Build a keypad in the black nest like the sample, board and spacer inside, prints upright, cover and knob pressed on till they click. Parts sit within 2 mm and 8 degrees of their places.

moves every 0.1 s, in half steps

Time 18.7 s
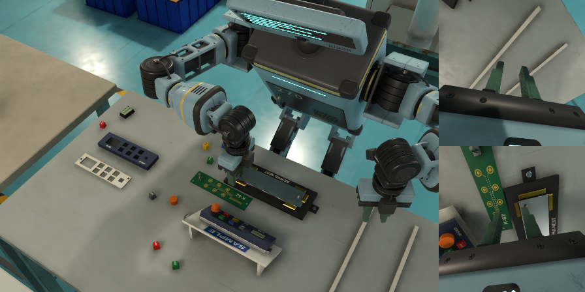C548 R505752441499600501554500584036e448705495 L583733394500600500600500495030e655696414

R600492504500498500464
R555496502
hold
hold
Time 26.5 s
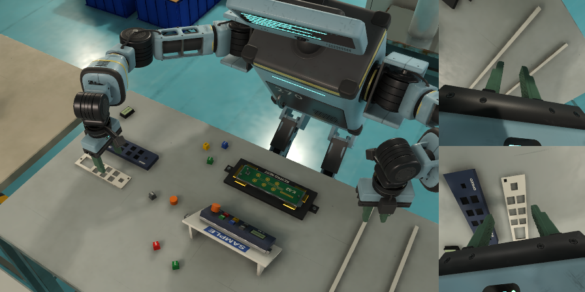C548 R410748455501600500451500413068e429703529 L583733394500600500600500495030e655696414

R476500501498510501500
R497500499499502503500
hold
hold
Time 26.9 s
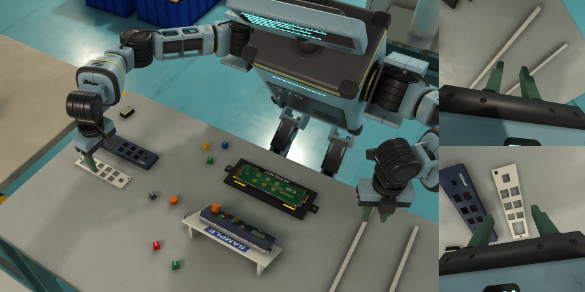C548 R407748456500600499446499416068e429703529 L583733394500600500600500495030e655696414

R501524497
R502546495500498500500
R504554496
R503546496
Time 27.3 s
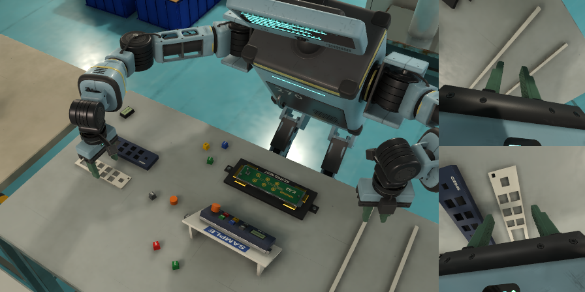C548 R407754455500600500447500415068e429707529 L583733394500600500600500495030e655696414

R500540500
R500532500
R500518500
hold
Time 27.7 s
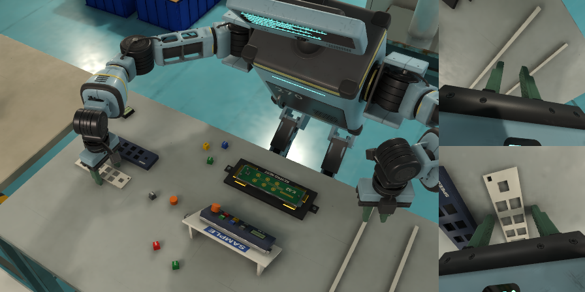C548 R407762455500600500447500415068e429710529 L583733394500600500600500495030e655696414

hold
R500504500
R499506503502500499500
R499508503
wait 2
R498508501502500499472
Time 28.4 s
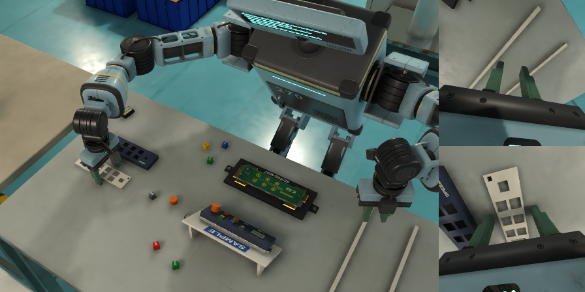C548 R407762455500600499447500415068e429710529 L583733394500600500600500495030e655696414

hold
hold
R501508502
hold
hold
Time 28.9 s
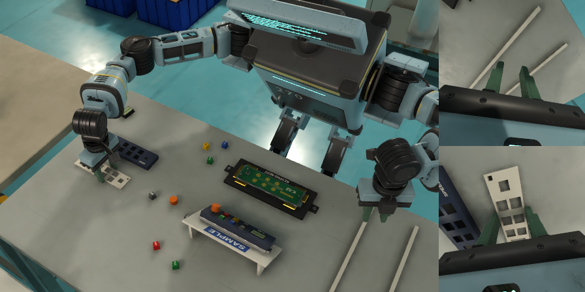C548 R407762454500600499447500415046e429710528 L583733394500600500600500495030e655696414

R502494504502498499500
R502472504502496499490
R504436498500484500500e504466498
R510404497500462500500
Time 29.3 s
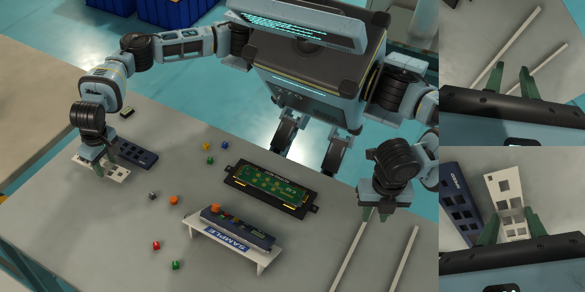C548 R407753455500600500455500410046e429707528 L583733394500600500600500495030e655696414

R533398495500444500500
R567414491500434500500
R596442490502426499500
R611472489502420499500e504484496
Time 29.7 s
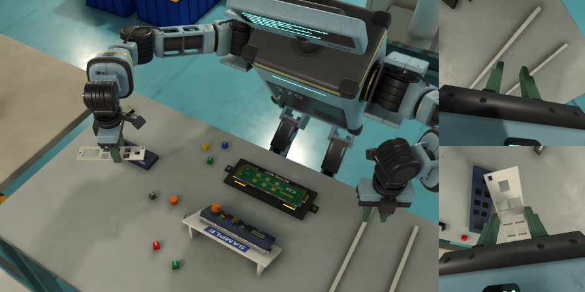C548 R424737453500600500507500400046e430700528 L583733394500600500600500495030e655696414

R621492487500414500500e505488488
R623500486499412498500
R623500486501408497500
R623502486502406499500
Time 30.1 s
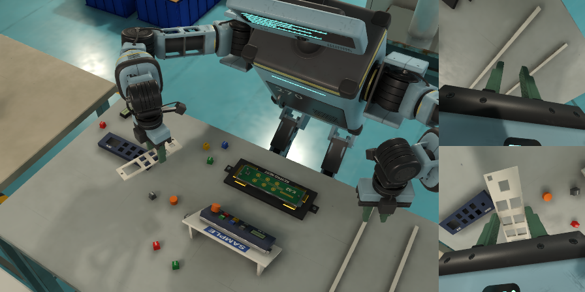C548 R447736450500600500562500422046e432698523 L583733394500600500600500495030e655696414

R623502487502404499500e520498454
R625500487499404498500e524496450
R623498486499406498500e530492445
R623500486502406499500
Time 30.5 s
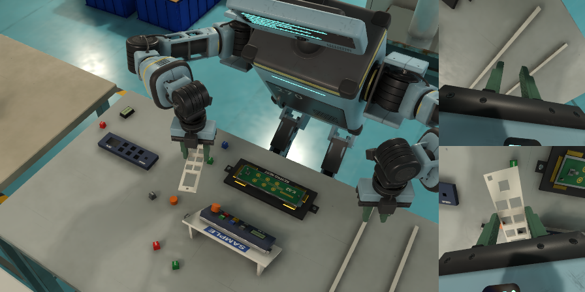C548 R478736447499600500600501492046e437698512 L583733394500600500600500495030e655696414

R623500486499410498500
R623502486499412498500
R621502487499418498500
R621510487500422500500e563500433
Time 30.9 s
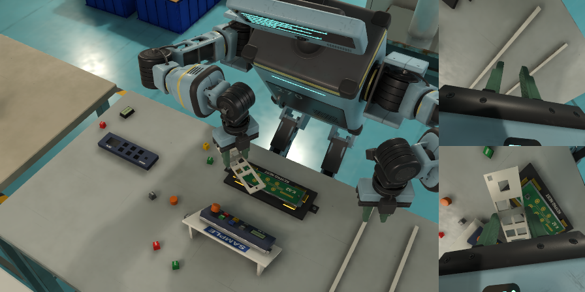C548 R505737444500600500584500555046e448698497 L583733394500600500600500495030e655696414

R607530487500430500500e558508442
R584560489500440500500e547528454
R554574496499454498500
R522568500499476498500
